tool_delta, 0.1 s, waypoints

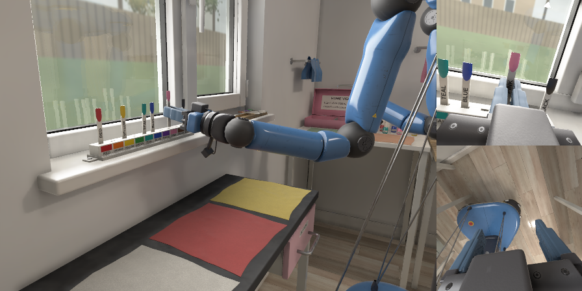R 607 318 1316, -4 100 -3, 69 5 72, 87. L -136 104 865, -85 -17 49, 50 0 87, 11. Base. Camera 1163, 0 23 97, 100 0 0

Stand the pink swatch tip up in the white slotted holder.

R500499500500500501500 L497500500500500500498 B500500500
